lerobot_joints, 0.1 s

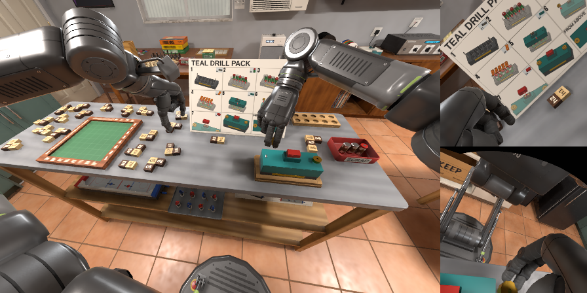R joints 110 9 -92 59 137 -109 -105, 466 -16 119, 0 0 -100, -96 28 0, 16, tips 15 30 124, 24 62 125, 6 60 125, -10 43 56, -22 42 51. L joints 150 67 -116 127 88 -77 59, 420 263 171, 0 0 -100, -100 0 0, 39, tips 15 -9 124, 15 -83 125, 7 -43 74, -10 -40 66, -22 -39 60. Torso joints 214. Base. Head 18 40. Camera 133 29 418, 64 24 -73, 31 -95 -4
{"right_j1.pos": 109.8, "right_j2.pos": 8.7, "right_j3.pos": -92.3, "right_j4.pos": 59.1, "right_j5.pos": 136.7, "right_j6.pos": -108.7, "right_j7.pos": -105.1, "right_grip.pos": 17, "right_thumb_x.pos": 15.2, "right_thumb_y.pos": 29.6, "right_thumb_z.pos": 123.6, "right_index_x.pos": 24.3, "right_index_y.pos": 61.6, "right_index_z.pos": 125.3, "right_middle_x.pos": 6.3, "right_middle_y.pos": 60.3, "right_middle_z.pos": 124.8, "right_ring_x.pos": -9.7, "right_ring_y.pos": 43.4, "right_ring_z.pos": 55.6, "right_little_x.pos": -22.0, "right_little_y.pos": 41.9, "right_little_z.pos": 50.9, "left_j1.pos": 150.3, "left_j2.pos": 66.9, "left_j3.pos": -116.2, "left_j4.pos": 126.9, "left_j5.pos": 88.5, "left_j6.pos": -77.4, "left_j7.pos": 58.6, "left_grip.pos": 40, "left_thumb_x.pos": 14.9, "left_thumb_y.pos": -9.5, "left_thumb_z.pos": 124.5, "left_index_x.pos": 15.0, "left_index_y.pos": -83.5, "left_index_z.pos": 125.2, "left_middle_x.pos": 6.6, "left_middle_y.pos": -43.1, "left_middle_z.pos": 73.6, "left_ring_x.pos": -10.2, "left_ring_y.pos": -40.1, "left_ring_z.pos": 65.8, "left_little_x.pos": -21.6, "left_little_y.pos": -38.6, "left_little_z.pos": 59.8, "t1.pos": 213.6, "forward.pos": 0.0, "left.pos": 0.0, "turn_left.pos": 0.0, "pan.pos": 18.0, "tilt.pos": 40.1}

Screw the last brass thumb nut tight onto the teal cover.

{"right_j1.pos": 107.5, "right_j2.pos": 6.4, "right_j3.pos": -92.5, "right_j4.pos": 58.4, "right_j5.pos": 134.1, "right_j6.pos": -109.8, "right_j7.pos": -109.9, "right_grip.pos": 1, "right_thumb_x.pos": 16.1, "right_thumb_y.pos": 43.9, "right_thumb_z.pos": 119.4, "right_index_x.pos": 22.8, "right_index_y.pos": 53.9, "right_index_z.pos": 123.0, "right_middle_x.pos": 5.5, "right_middle_y.pos": 54.1, "right_middle_z.pos": 122.2, "right_ring_x.pos": -9.9, "right_ring_y.pos": 42.8, "right_ring_z.pos": 55.8, "right_little_x.pos": -21.5, "right_little_y.pos": 41.4, "right_little_z.pos": 51.8, "left_j1.pos": 150.3, "left_j2.pos": 66.8, "left_j3.pos": -116.2, "left_j4.pos": 126.9, "left_j5.pos": 88.5, "left_j6.pos": -77.4, "left_j7.pos": 58.7, "left_grip.pos": 41, "left_thumb_x.pos": 14.9, "left_thumb_y.pos": -9.9, "left_thumb_z.pos": 124.5, "left_index_x.pos": 15.0, "left_index_y.pos": -82.9, "left_index_z.pos": 125.2, "left_middle_x.pos": 6.6, "left_middle_y.pos": -43.6, "left_middle_z.pos": 73.4, "left_ring_x.pos": -10.3, "left_ring_y.pos": -40.1, "left_ring_z.pos": 65.7, "left_little_x.pos": -21.4, "left_little_y.pos": -38.6, "left_little_z.pos": 59.9, "t1.pos": 213.6, "forward.pos": 0.1, "left.pos": 0.0, "turn_left.pos": 0.0, "pan.pos": 18.0, "tilt.pos": 40.1}
